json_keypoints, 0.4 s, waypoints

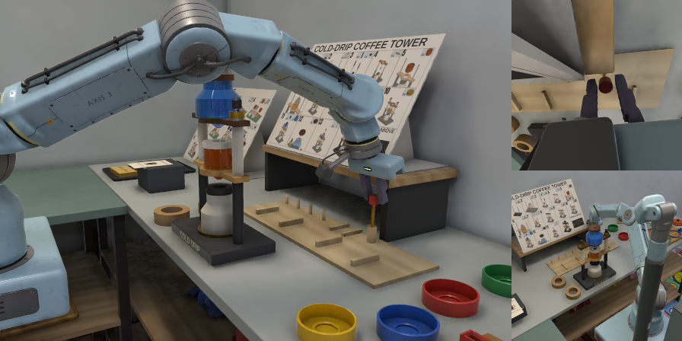R 743 -185 907, 29 3 -96, 11 -99 0, 25. Camera 115 -840 1146, 48 85 -21, 87 -49 0
{"arm": {"points": [708.7, -188.7, 1021.8, 741.0, -162.6, 907.0, 745.9, -206.8, 906.9]}}

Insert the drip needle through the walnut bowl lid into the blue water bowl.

{"arm": {"points": [709.5, -190.5, 1019.0, 741.9, -164.4, 904.2, 746.7, -208.6, 904.1]}}
